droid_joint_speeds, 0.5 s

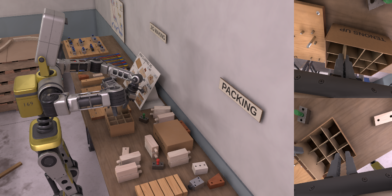R joints 96 15 -106 107 -96 78 114, 384 -15 155, 13 -5 -99, -36 -93 0, 14. L joints 77 15 -88 57 -83 102 42, 466 104 113, -44 1 -90, -2 -100 0, 2. Torso joints 477. Base. Camera 110 -1416 1136, 27 81 -53, 95 -32 0

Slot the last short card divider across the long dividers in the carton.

[0.00, 0.00, 0.00, 0.00, 0.00, 0.00, 0.00, 0.87, -0.11, -0.07, -0.05, -0.16, -0.06, -0.11, -0.11, 0.97, 0.000, 0.000, 0.000, 0.000]
